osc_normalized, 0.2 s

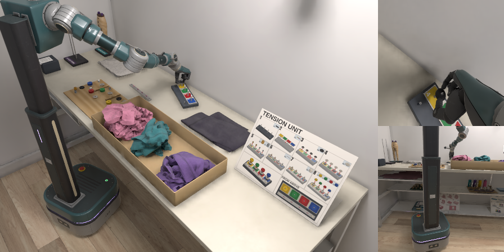R 592 -441 853, -1 0 -100, 96 -30 -1, 15, tips 17 26 107, 18 67 107, 6 45 63, -10 43 56, -22 42 51. Base. Camera -912 -1323 1827, 70 39 -60, 48 -88 0

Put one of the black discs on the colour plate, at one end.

[-0.005, 0.001, -0.020, 0.000, 0.000, 0.000, 1.00, 0.000, 0.000, 0.000, 0.000, 0.000, 0.000, 0.000, 0.000, 0.000, 0.000, 0.000, 0.000, 0.000, 0.000, 0.000, 0.000, 0.000, 0.000]
